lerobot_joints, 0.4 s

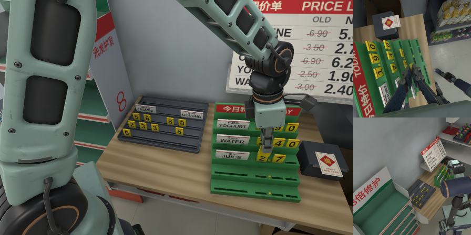R joints -12 25 -17 107 -2 38 -140, 543 -60 207, 17 -16 -97, -66 -75 0, 5. Torso joints 437. Base. Camera 155 -230 658, 36 64 -68, 85 -53 -5
{"j1.pos": -12.0, "j2.pos": 25.3, "j3.pos": -17.4, "j4.pos": 107.1, "j5.pos": -1.7, "j6.pos": 38.0, "j7.pos": -140.4, "grip.pos": 4, "t1.pos": 437.0, "forward.pos": 0.0, "left.pos": 0.0, "turn_left.pos": 0.0}

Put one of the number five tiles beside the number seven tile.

{"j1.pos": -2.0, "j2.pos": 36.9, "j3.pos": -13.4, "j4.pos": 91.8, "j5.pos": 1.6, "j6.pos": 39.7, "j7.pos": -148.7, "grip.pos": 0, "t1.pos": 437.0, "forward.pos": 0.0, "left.pos": 0.0, "turn_left.pos": 0.0}
